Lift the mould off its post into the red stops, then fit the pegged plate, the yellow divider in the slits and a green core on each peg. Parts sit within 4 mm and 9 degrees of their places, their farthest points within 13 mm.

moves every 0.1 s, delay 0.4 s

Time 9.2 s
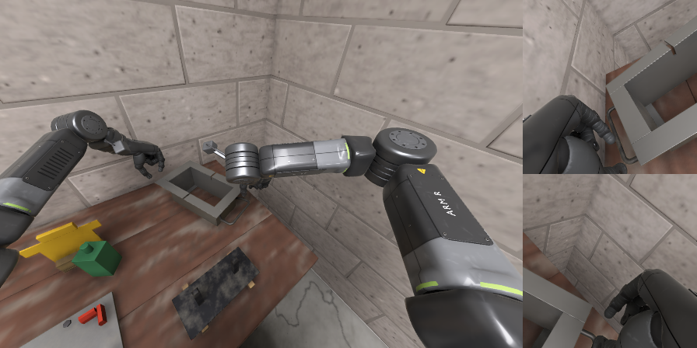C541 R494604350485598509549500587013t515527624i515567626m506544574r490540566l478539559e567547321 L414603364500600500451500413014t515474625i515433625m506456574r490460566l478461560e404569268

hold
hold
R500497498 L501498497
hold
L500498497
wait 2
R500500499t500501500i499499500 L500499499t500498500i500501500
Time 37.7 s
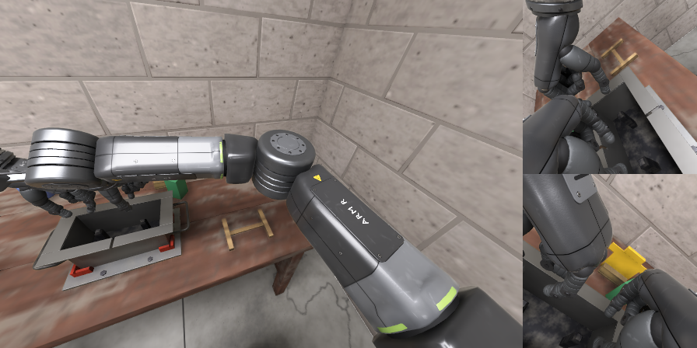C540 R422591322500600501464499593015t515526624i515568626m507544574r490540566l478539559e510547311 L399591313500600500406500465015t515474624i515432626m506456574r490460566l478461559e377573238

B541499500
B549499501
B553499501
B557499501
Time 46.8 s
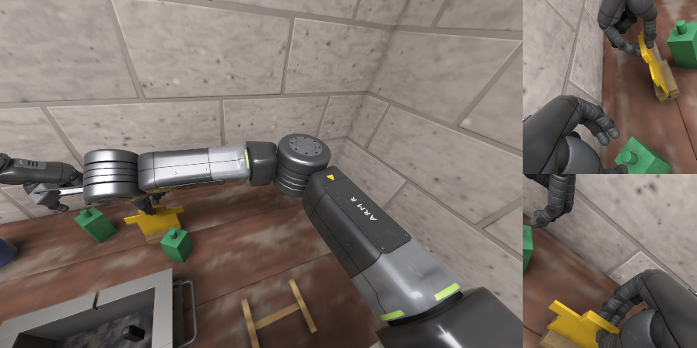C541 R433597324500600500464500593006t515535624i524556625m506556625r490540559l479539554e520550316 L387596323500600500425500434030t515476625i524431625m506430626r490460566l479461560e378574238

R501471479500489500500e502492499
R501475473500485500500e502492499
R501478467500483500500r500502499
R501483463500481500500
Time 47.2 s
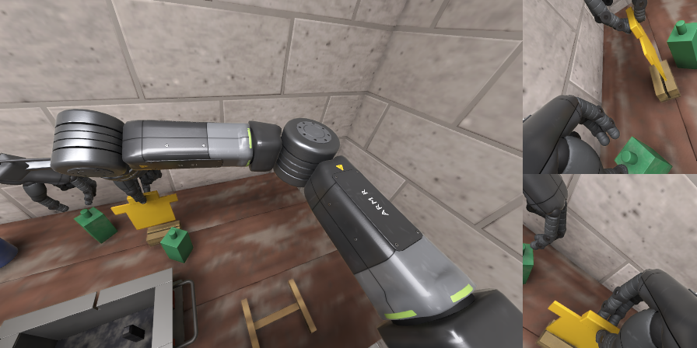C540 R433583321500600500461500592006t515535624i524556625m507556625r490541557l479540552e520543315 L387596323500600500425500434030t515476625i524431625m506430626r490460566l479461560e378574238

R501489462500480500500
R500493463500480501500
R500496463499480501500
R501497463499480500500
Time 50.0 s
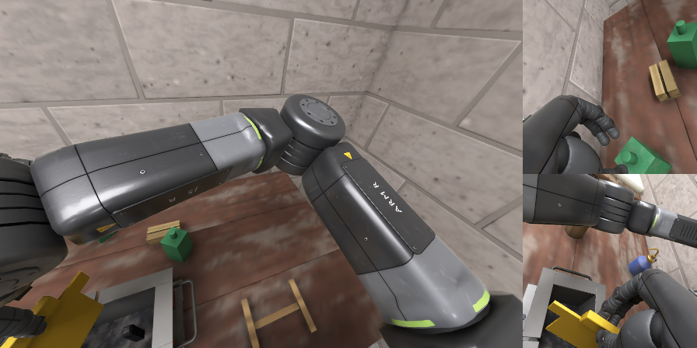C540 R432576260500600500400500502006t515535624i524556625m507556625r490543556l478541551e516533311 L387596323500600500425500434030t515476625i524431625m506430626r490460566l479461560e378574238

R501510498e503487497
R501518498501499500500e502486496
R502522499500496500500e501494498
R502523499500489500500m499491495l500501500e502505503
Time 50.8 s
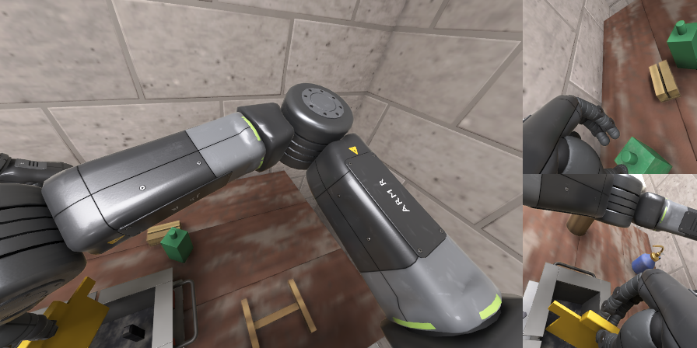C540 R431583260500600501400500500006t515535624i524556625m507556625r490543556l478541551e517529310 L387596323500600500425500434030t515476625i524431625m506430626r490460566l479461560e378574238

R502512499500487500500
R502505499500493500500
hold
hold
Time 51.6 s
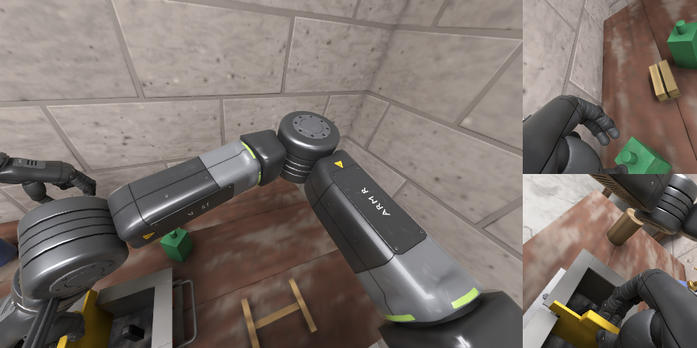C541 R432595260500600501406500466006t515535624i524556625m506556625r490543556l478542551e519540314 L387596323500600500425500434030t515476625i524431625m506430626r490460566l479461560e378573238

R502497499
hold
hold
R501498499
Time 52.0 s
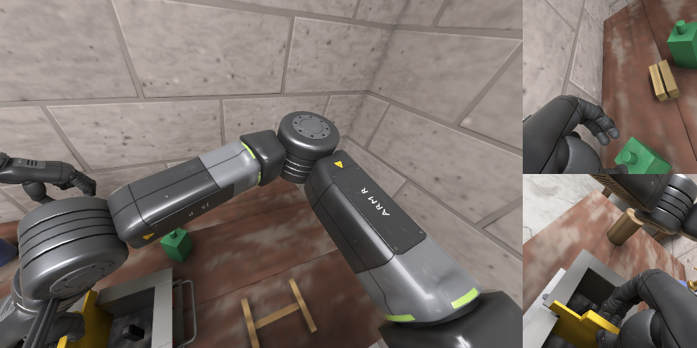C541 R432595260500600500406500466006t515535624i524556625m506556625r490543556l478542551e519540314 L387596323500600500425500434030t515476625i524431625m506430626r490460566l479461560e378574238

hold
hold
R501501499500499500500
R501504499500498500500
R501507499
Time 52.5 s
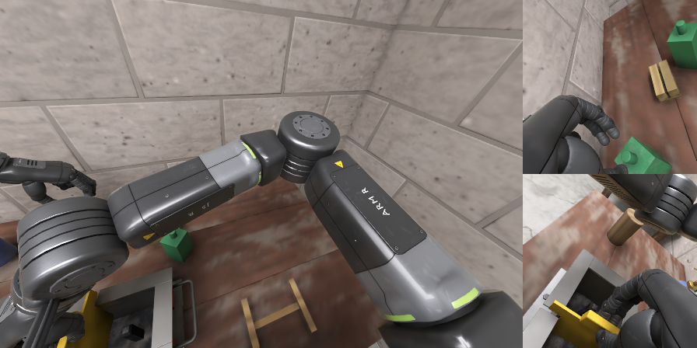C541 R432595260500600500406500466006t515535624i524556625m506556625r490543556l478542551e519540314 L387596323500600500425500434030t515476625i524431625m506430626r490460566l479461560e378574238

R501508499
R502508499
R502507499
R502504499
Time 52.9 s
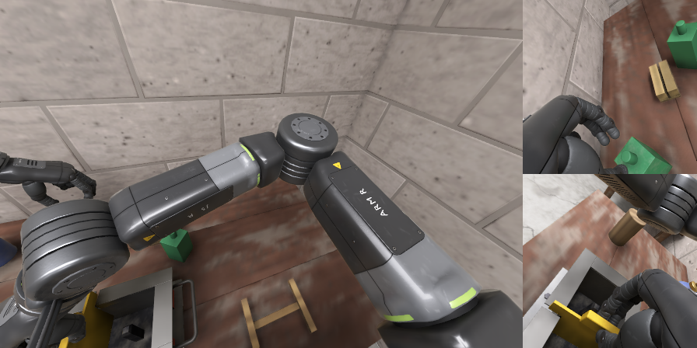C541 R432596260500600500407500464006t515535624i524556625m506556625r490543556l478542551e518541314 L387596323500600500425500434030t515476625i524431625m506430626r490460566l479461560e378574238

hold
hold
Rt501513496i499494498m499494497 L501504500t500496500i500503500m500503500
Rt500504499i500498499m500498499 L501510500t500496499i500501499m500502499
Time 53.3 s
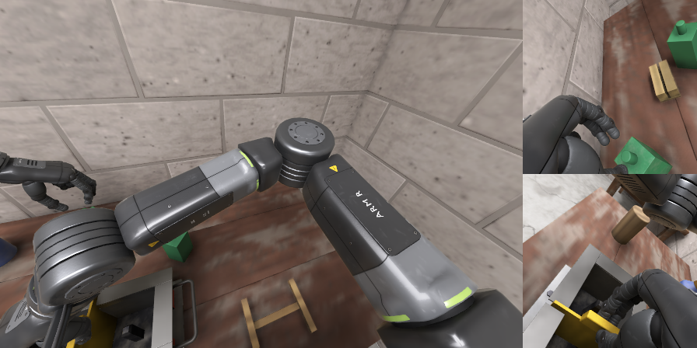C541 R432600260500600500407500464006t515535624i524556625m506556625r490543556l478542551e518543315 L387596323500600500425500434030t515476625i524431625m506430626r490460566l479461560e378574238

Rt500499500i500501500m500501500 L502517499t501489498i499505499m500505498r500500499l500500498
Rt500499500i500501500 L502520499t500495500i500504500m500504500r500500501l501500500
Rt500498500i500502500m500502500 L501518499i500503501l501500500
R501498499t500498500i500502500m500502500 L501512500t499500501i500503501m500503501r500500501l500500501
R501492500t500495500i500507500m500507500r500499501l500499501 L501506500t499497500i500504500m500505500
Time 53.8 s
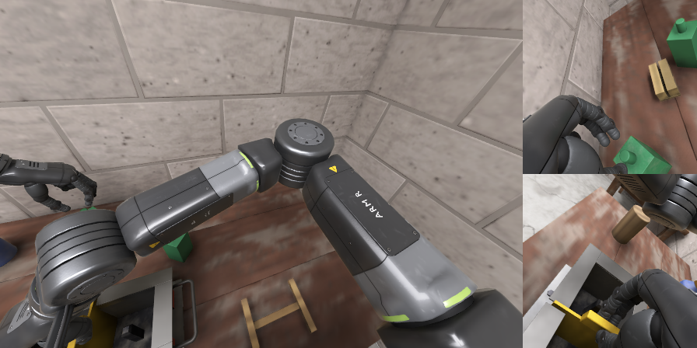C541 R432600260500600500407500464006t515535624i524556626m506556625r490543556l478542551e518543315 L387598323500600500425500434026t515473624i524433625m506432625r490460566l479461560e378574238

R502484501t500494500i500508500m500508500r500499502l500500503 Lt500496500i500506500m500505500
R503477507500502500500t500496500r500498506l500499504 Lt500496500i500506500m500505500
R506475512499506500500t501500500i500502500m500502500r500499504l501498506 Lt500501500i500505500m500505500
R508480521500511500500t500497500i500505500m500505500r500497504l501498503 Li500501500m500505500
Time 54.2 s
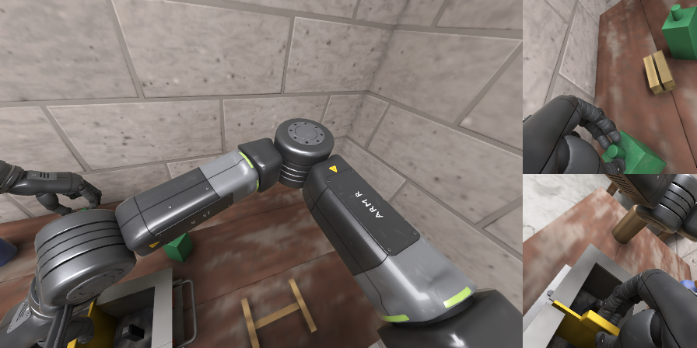C541 R432600260500600500407500464011t515532624i524558626m506558625r490543556l478542551e518543315 L387605323500600500425500434017t515468624i524436626m506436625r490460566l479461560e378578237

R510487526500516500500m500504500r500498503l500499502 Lt501491497i499505498m500503498r500500499l500500499
R511494531500519500500t500496500r500499503l500500502e520488504 Lt502482494i498507497m500505496r500500497l501500497
R513497533500519500500r500500502 Lt502481494
R513498535500519500500r500500502 Lt502484495r500500497
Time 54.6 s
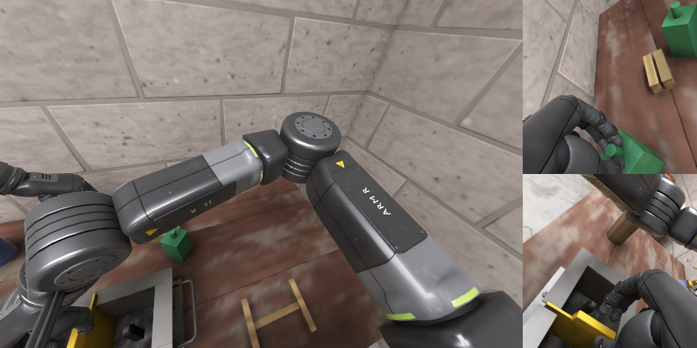C541 R433593262500600500406500467023t515527624i524566626m506566625r490541561l478541555e520540315 L387606323500600500425500434010t515467625i524441626m506442626r490460566l479461560e378578237

R514499535500519500500r500501502l501500501 Li499508497m499506497r500500497l501500497
R513499535500520500500 L502496499t502485495r500500497
R513500535500520500500 L502494499t502484495r500500497
R513501535500519500500l500499501 L502488498i498508497r500500497l500500498
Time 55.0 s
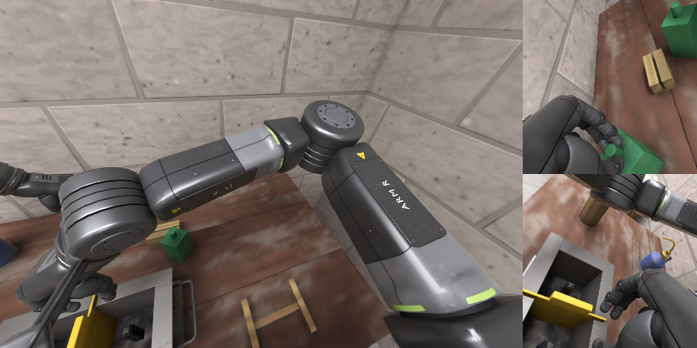C540 R436590274500600500401500489031t515524624i524570626m506570625r490539564l478540558e528536317 L387606323500600500425500434008t515465624i524442625m506443625r490460564l479461557e378578237

R513501535501519500500 L503481496t502482493i498510496m500507497l500500498
R513501535501519500500 L506473490501501500500t502480493i497511496m500508497r500499497
R513502534501520500500 L510467483500503500500t502480492l500499498e493488492
R513504532500519500500 L514466474500508500500i497512496m500509496e492489488
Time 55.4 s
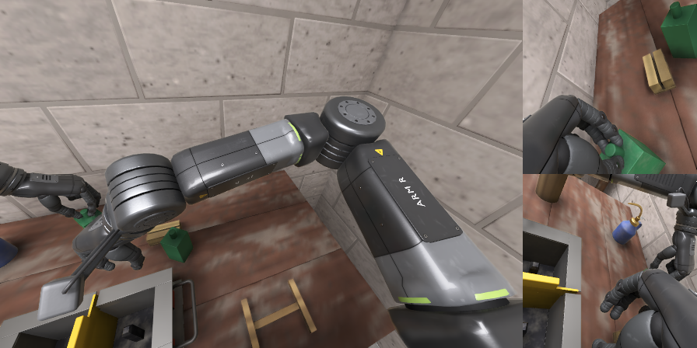C540 R441590287500600499401500516031t515524624i524570626m506570625r490540566l479540559e537534319 L387606323500600500425500434007t515465624i524442625m505443624r490460561l480461555e378578236

R512505530500518500500 L518465466500512500500r499499499e491490485
R509509521500512500500 L522468458500515500500e491494481
R505512512500506500500 L524469453500515500500i498513495r499499499l500499499e491494479
R502509504 L526469450499516500500e492494478
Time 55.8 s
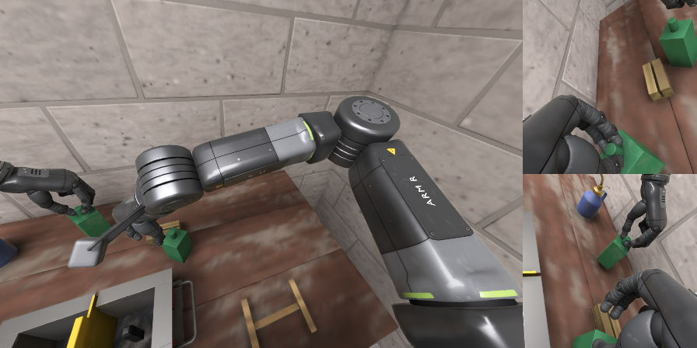C541 R446592301500600500408500540031t515524624i524570626m506570625r490540566l478539560e542534319 L388598319500600500424500436007t515464624i524441626m506443625r491459558l479461553e376576234

L526469449499516500500e492492478
L527471449499516499500r500498499l500499500
L527472448499516499500
L527474448499517499500
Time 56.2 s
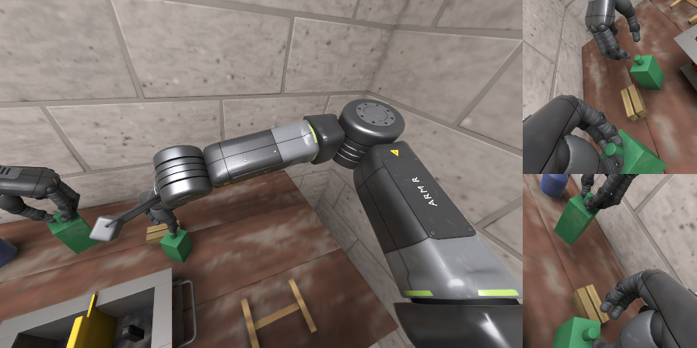C541 R449595310500600499417500555031t515524624i524570626m506570625r490540566l478539560e545536320 L396587305500600501414500450007t515464624i524442626m506443625r490458557l479460551e373573227

L527476449499517500500
L525479451500516500500
L524483455500515500500
L520490461499513499500
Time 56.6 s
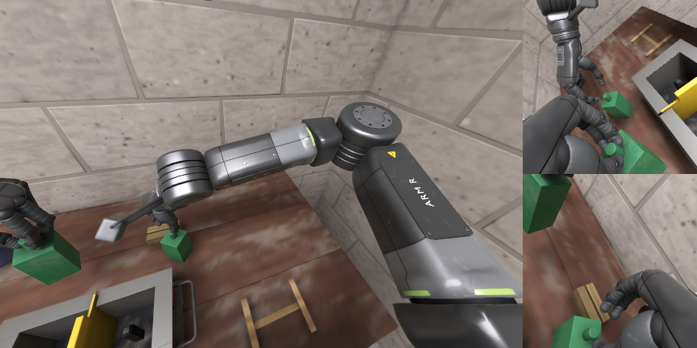C540 R449596310500600499417500556031t515524624i524570626m506570625r490540566l478539560e545536321 L405577286500600500405500469007t515464624i524442626m506443625r490457556l478458551e370570219

L517498468499511499500
L513507477499507499500
L510513484499504499500
L506517490e499502481
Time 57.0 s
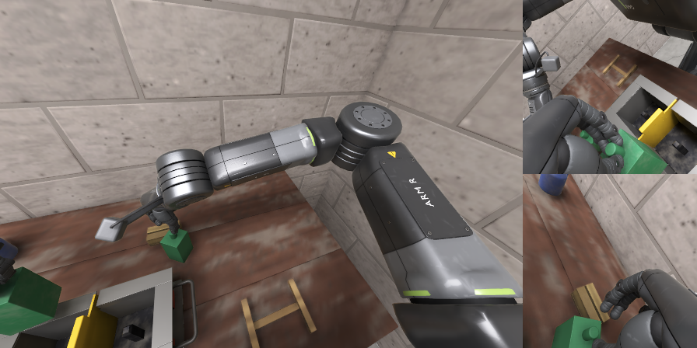C540 R448596310500600500417500556031t515524624i524570626m506570625r490540566l478539560e545537321 L415570267499600501401499490007t515464624i524442626m506443625r490457556l478458551e368568212

L504516494500501500500e499501483
L502510497
hold
R502499500
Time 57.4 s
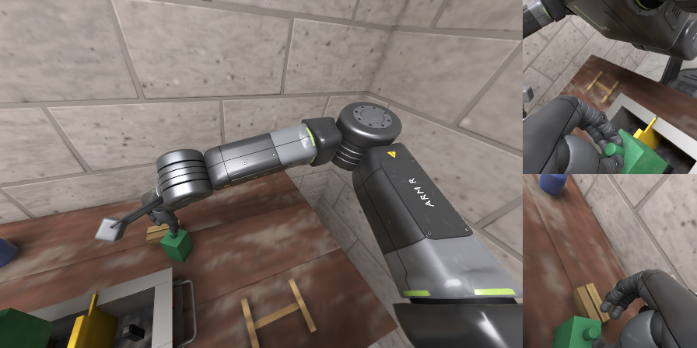C540 R448596311500600499417500556031t515524624i524570626m506570625r490540566l478539560e545537321 L420572257500600500400500501007t515464624i524442626m506443625r490457556l478458551e367568206

hold
hold
L502501500
L502504500
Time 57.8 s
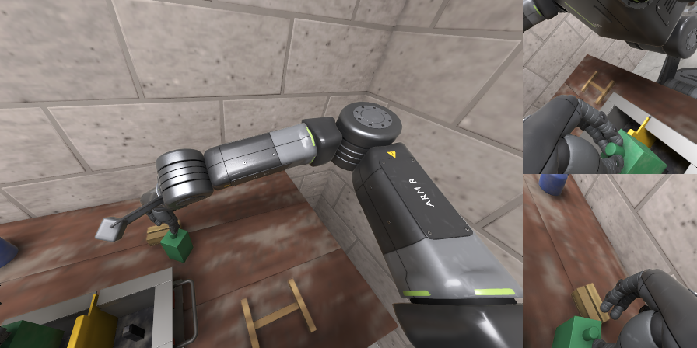C540 R448596311500600500417500556031t515524624i524570626m506570625r490540566l478539560e545537321 L420577256500600500400500502007t515464624i524442626m506443625r490457556l478458551e367569202

L503507500500499500500
L503507500
L502507500500499500500
L502507500
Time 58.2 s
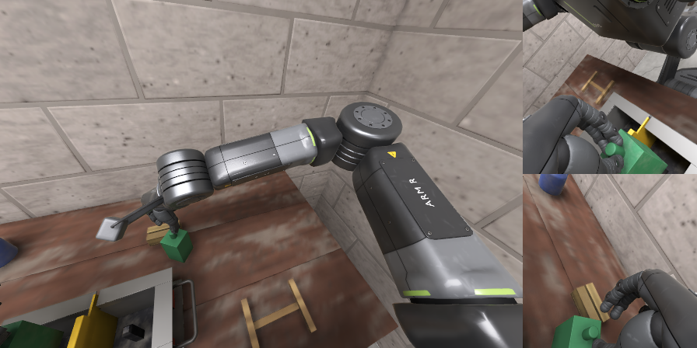C540 R449596311500600500417500556031t515524624i524570626m506570625r490540566l478539560e545537321 L420578256500600500400500501007t515464624i524442626m506443625r490457556l478458551e367569201

L502508499
L502510499
L501513499
L501517500
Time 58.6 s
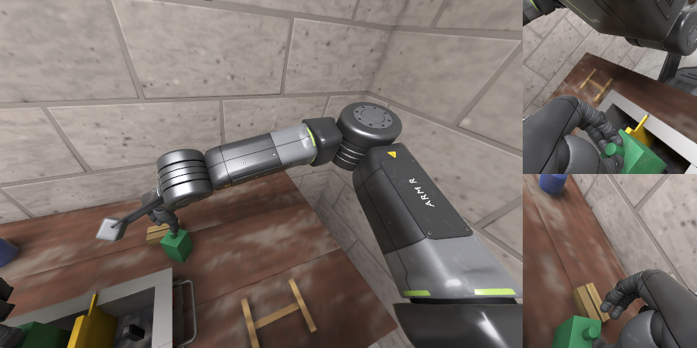C540 R449596311500600500417500556031t515524624i524570626m506570625r490540566l478539560e545537321 L421582256500600500400500501007t515464624i524442626m506443625r490457556l478458551e368569200

L501523500
L500527499
L500526499
L500521499
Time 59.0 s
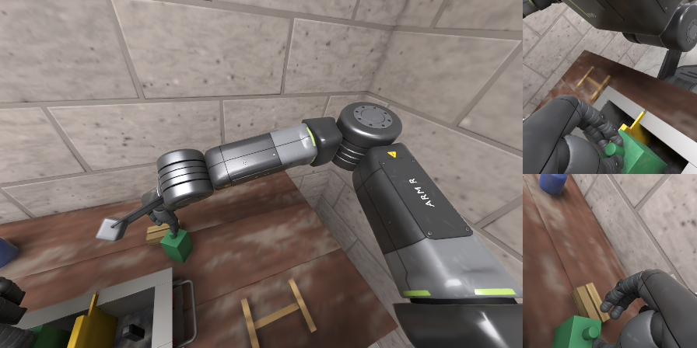C540 R449596311500600500417500556031t515524624i524570626m506570625r490540566l478539560e545537321 L421587256500600500400500500007t515464624i524442626m506443625r490457556l478458551e368570197

L500515499
L499509499
L499504499
hold
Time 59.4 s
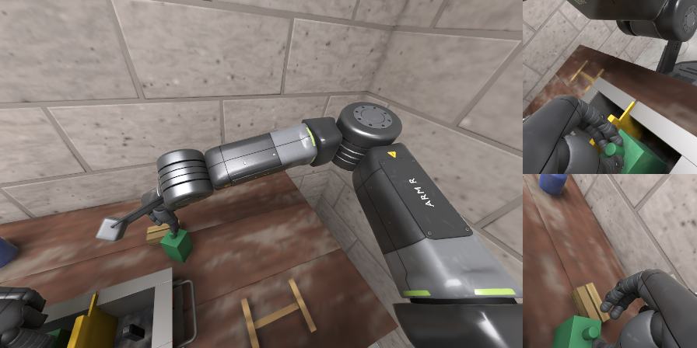C540 R449596311500600500417500556031t515524624i524570626m506570625r490540566l478539560e545537321 L421597256500600500400500500007t515464624i524442626m506443625r490457556l478458551e368571193

hold
R501505499t500502500i500497500m500498500 L501499499t502485495i498510496m500507497
R501511499i500498500m500499500 Lt501495499i499503499m500502499
R501518499t501509498i499495499m500496499r500500499l500500498 Lt500501500i500499500m500499500
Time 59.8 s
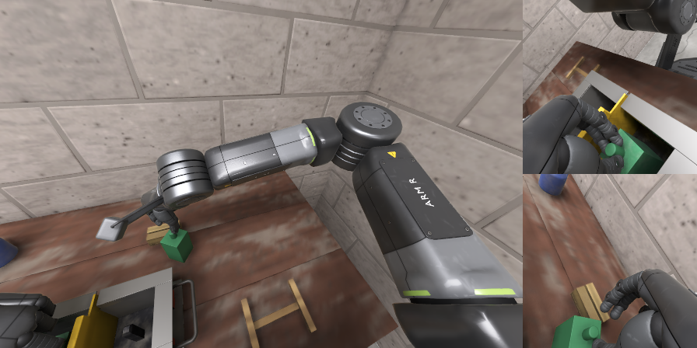C540 R449596311500600500417500556031t515524624i524570626m506570625r490540566l478539560e545537321 L420602256500600500400500500007t515464624i524442626m506443625r490457556l478458551e368572191

R501520500501501500500t500504500i500496500m500496500r500500501l501500500 L501498499t500501500i500498500
R501518499t500503500i500495500m500496500r500500501e496507501 Lt500502500i500498500m500498500
R501513499t499500501i500496500m500496501r500500501l500500501 L501497499t500502500i500498500m500498500
Rt500502500i500495500m500496500 L501491499t500505500i500494500m500494500r500501501l500501501
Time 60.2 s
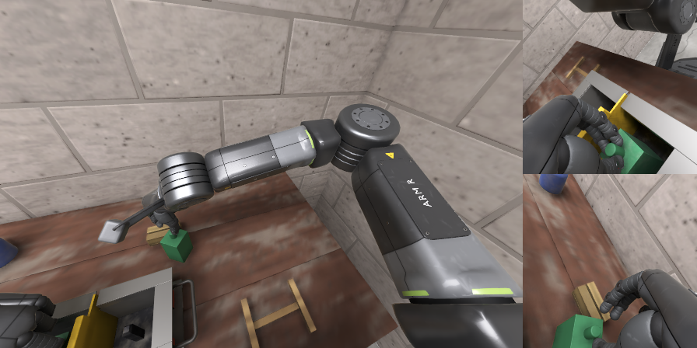C540 R449599311500600499417500556028t515525624i524568626m506568625r490540566l478539560e544538321 L420602256500600500400500500007t515465624i524442626m506443625r490457556l478458551e368572191

Rt500503500i500495500m500495500 L501483500500499500500t500508500i499491500m500489500r500501502
Rt500504500i500496500m500495500 L500475504i499493500r500502506l501502505
Ri500495500m500495500 L498473508500497500500m500495500r500501504l501501504
R501499500t500501500i500495500m500495500 L498478510500491500500t501502500r500502507l501501506
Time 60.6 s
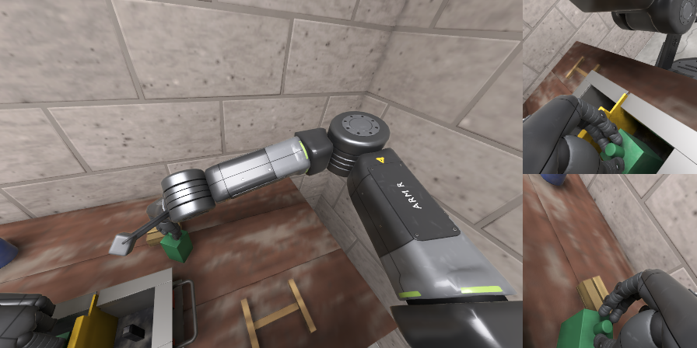C540 R448606311500600500417500556019t515530624i524563625m506564625r490540567l479539560e543541322 L420602256500600500400500500012t514467624i525439626m506440625r490457556l478458551e368572191

Rt500499500i500495500m500500499 L498486508500485500500m500501500
Rt500504499i499498499m500498499r500500499 L498492507500481500500r500501504l500501504
R502499499t501513497i499496498m500495498r500500497l501501498 L497494508500480500500r500500502l500500502
Rt501517495i498494497m499492497 L497496510500480500500
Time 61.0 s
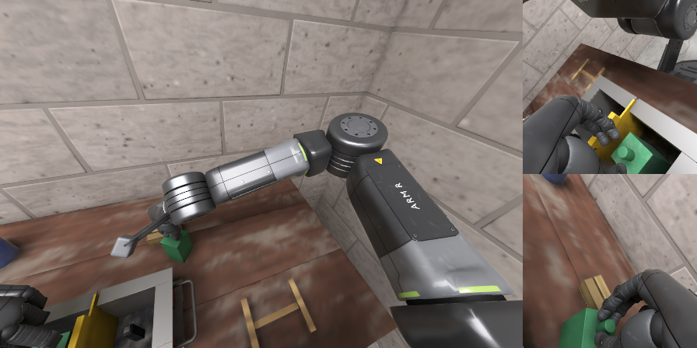C540 R448607311500600500417500556011t515532624i524558625m506559626r490540567l478539560e543542322 L419595258500600500400500499029t514474624i524431626m506430625r490459560l478460555e368572194

R502498500r500500497l501501497 L497496510500480500500
R501491499i498492497m499492496r500500497 L497497511500479501500
R501482498r500500497l500500498 L497497511501479501500
R500471496500499500500t501516495m500491496r500500497l500500498 L497498512501480500500
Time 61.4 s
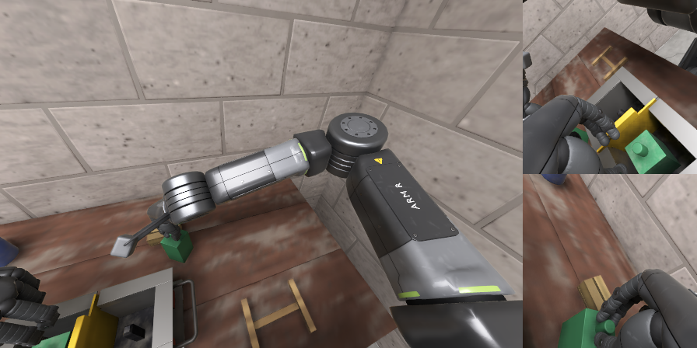C540 R448606311500600500417500556009t515533624i524556625m506558625r490540566l478539560e543542322 L418591261500600500403500476029t515475624i524431626m506431625r490460565l478461559e368569192

R500463492500498500500t501518494i498491497r500500497l500500498 L497497511501480500500
R499454487500496500500t502520493i498490496m500490495l500501498 L497498510500482500500
R499451481500493500500t502521492i498489496m500489495r500501497l500501498 L497498508500485500500
R498451475500491500500l500501498 L499499505500491500500
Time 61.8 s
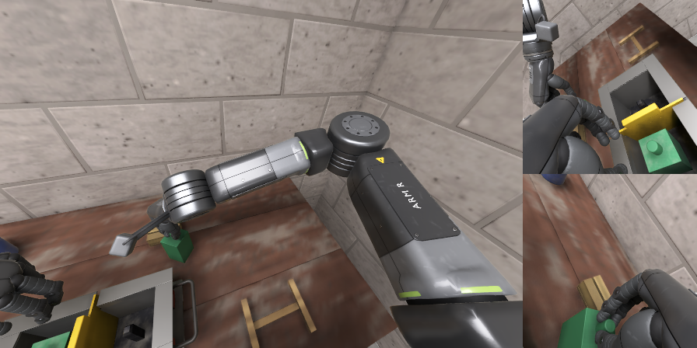C540 R449605310500600500417500556008t515534624i523555625m506557625r490540562l479540556e543540321 L416590265500600500413500451029t515475624i524431626m506431625r490460566l478461560e368567189

R498457470500489500500l500501498
R497463464500486500500r499501498l500501498
R497468459500483500500
R497475455500481500500e491488494
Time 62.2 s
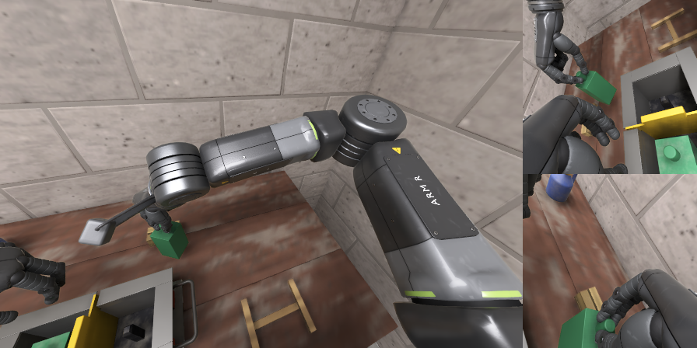C540 R448589306500600500415500552007t515534624i524555625m506557625r490540559l479541554e544532320 L415590270500600500427500431029t515475624i524431626m506431625r490460566l478461560e368565187

R497480453500480500500m498488494r500502499e487491494 Le500498500
R497484453499480500500e486494495
R496487454499481501500e483496495
R497494461499484500500
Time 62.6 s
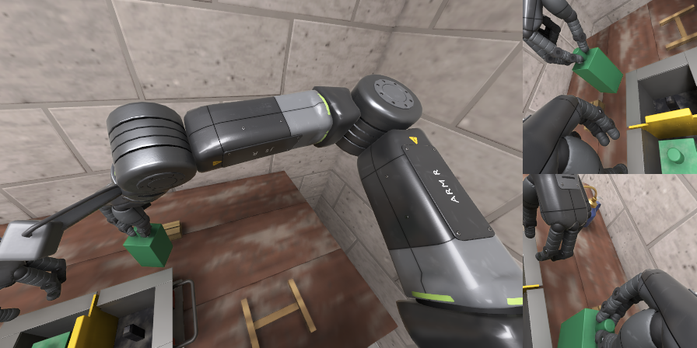C540 R447576293501600500407500536007t515534624i524555625m507558626r490541556l478542551e542525317 L414590270500600500430500429029t515475624i524431626m506431625r490460566l478461560e368565187

R498499468500487500500 L501498500
R500508478500492500500
R500513486500496501500
R501516493
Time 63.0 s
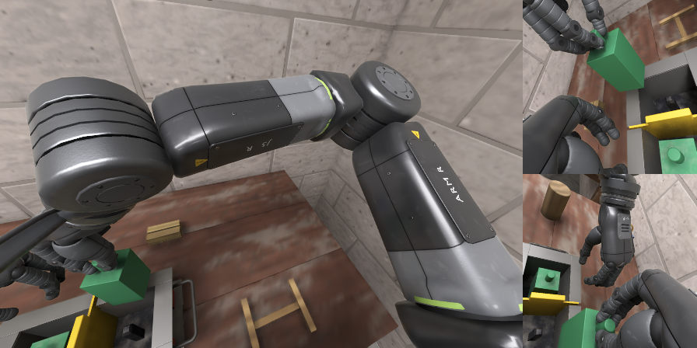C540 R445570275500600500401500511006t515535624i524555625m505557626r490543556l478542551e537522315 L414589270500600500430500429029t515475624i524431626m506431625r490460566l478461560e368565187

R501516496
R501510498
hold
hold
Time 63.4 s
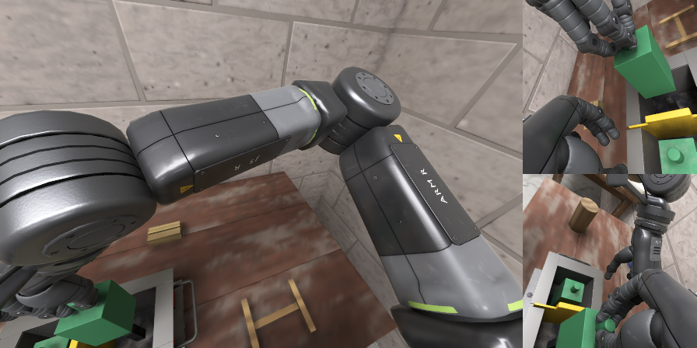C540 R444573267500600500400500498006t515535624i524555625m505557626r490543556l478542551e532524315 L414590271500600500429500429029t515475624i524431626m506431625r490460566l478461560e368565188

hold
R502500500500499500500
R501504500
R501507500t501520493
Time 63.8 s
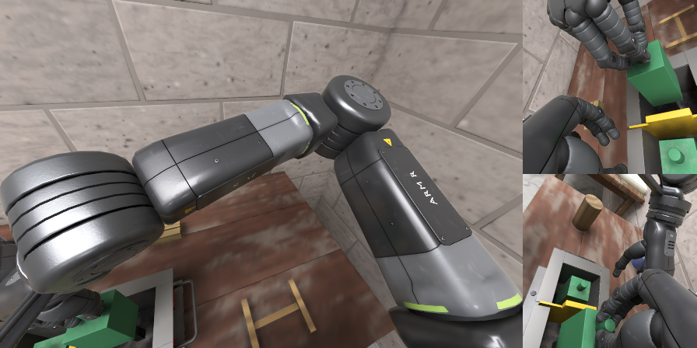C540 R444579265500600500400500498006t515535624i524555625m505557626r490543556l478542551e531527315 L414590271500600500430500429029t515475624i524431626m506431625r490460566l478461560e368565187

R501508500
R501507500
R501507499
R501508499
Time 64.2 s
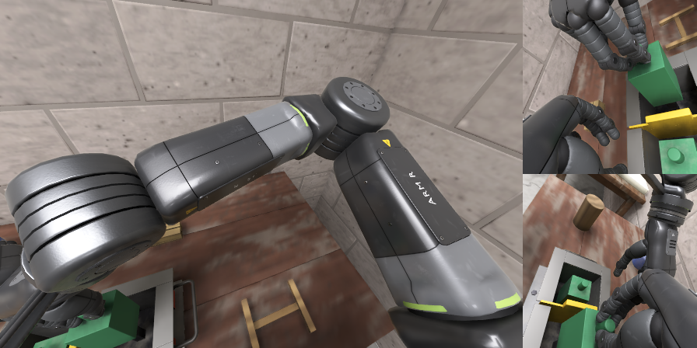C540 R444580266500600500400500497006t515535624i524555625m505557626r490543556l478542551e531527316 L414590271500600500430500429029t515475624i524431626m506431625r490460566l478461560e368565187

R501510499
R502513500
R502516499
R502523499e495511502
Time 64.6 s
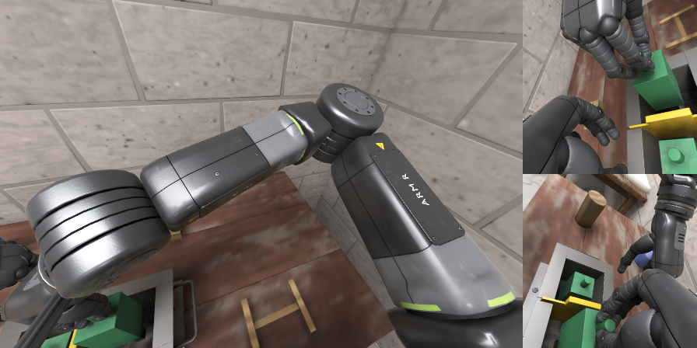C540 R444583266500600500400500497006t515534624i524555625m505557626r490543556l478542551e530529316 L414590271500600500430500429029t515475624i524431626m506431625r490460566l478461560e368565187

R501527499e494515503
R501526499e494513502
R502521499
R503515498
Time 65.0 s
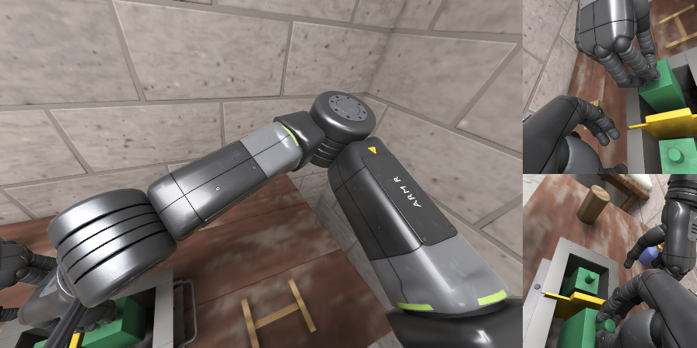C540 R444589266500600500400500497006t515535624i524555625m505557626r490543556l478542551e529533317 L414590271500600500430500429029t515475624i524431626m506431625r490460566l478461560e368565187

R503510498
R502504499
hold
hold
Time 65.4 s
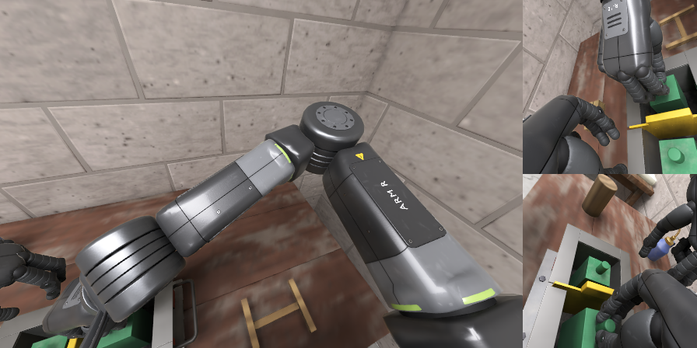C540 R444599265500600500400500497006t515535624i524555625m505557626r490543556l478542551e528537317 L414589270500600500430500429029t515475624i524431626m506431625r490460566l478461560e368565187

hold
R501499500t500516494i498493497m500492496 L497494498t500503500i500497500m500498500
Rt500505499i499497499m500497499 L492488496t500508500i500492500m500492500
Rt500499500i500501500m500501500 L485481493t500510500i500490500m500490500
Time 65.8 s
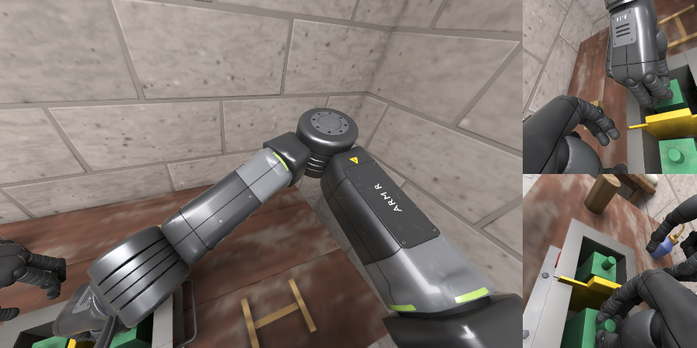C540 R444602265500600500400500497006t515534624i524554625m505557625r490543556l478542551e527539318 L414590270500600500429500429029t515475624i524431626m506431625r490460566l478461560e368565187

Rt500499500i500501500m500502500 L480477491
Rt500499500i500502500m500502500 L481478492
R501498500t500499500i500502500m500503500 L486482494
R501492500t500495500i500508500m500505500r500499501l500499501 L494490497
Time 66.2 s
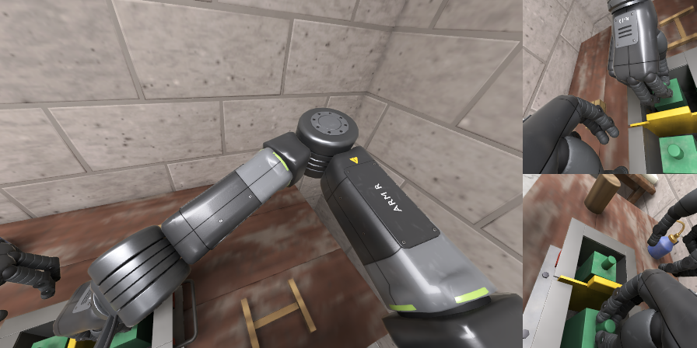C540 R444602265500600500400500497008t515533625i524555625m505557626r490543556l478542551e527539318 L412587270500600500429500429038t515480624i524426626m506426625r490460566l478461560e368564186

R501483500t500490499i500512500m500509500r500499502l500500503
R505470500t500492500m501508500r500498506l500499504
R510460502t500501500i500502500m501501500r500499504l501498506
R518457505t500499500i500503500m501503500r500499507
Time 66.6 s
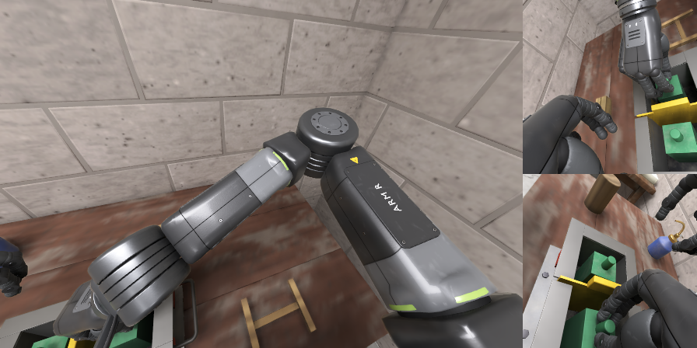C540 R444602265500600500400500497013t515531625i524557626m505560626r490543556l478542551e527539318 L405580267500600500430500429050t515485624i524421626m506421625r490460566l478461560e369560183

R523460508t500494500i500508500m500508500r500499505l500499502
R521470507t500489500i500513500m500513500r500499504l500500502
R516479505i500510500
R509489502r500500501
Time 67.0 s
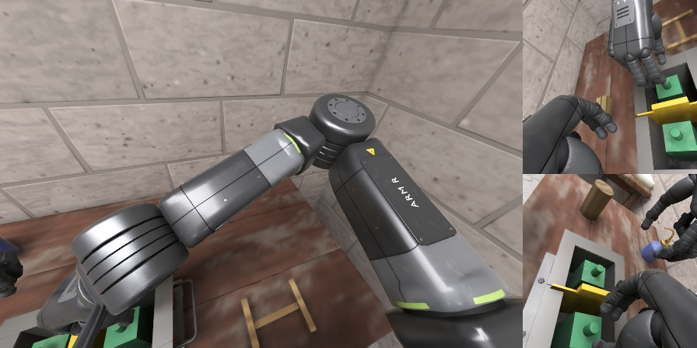C540 R446591266500600500400500497027t515525625i524567626m506567626r490541561l478540556e530534318 L405580267500600500429500429050t515485624i524421626m506421625r490460566l478461560e369560183

hold
hold
hold
R501499500
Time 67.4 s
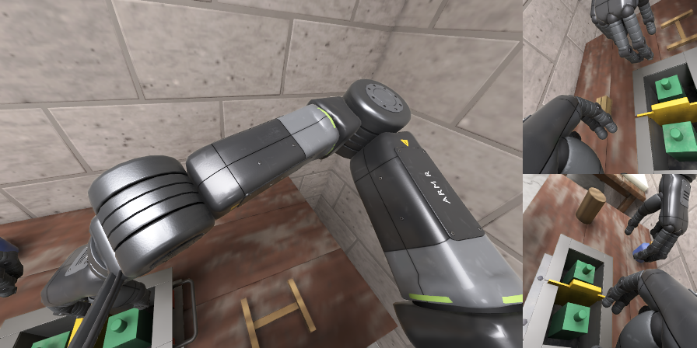C540 R453580269500600500400500497048t515516625i524579626m506579626r490540565l478540559e540528318 L405580267500600500429500429050t515485624i524421626m506421625r490460566l478461560e368560183

hold
hold
hold
hold
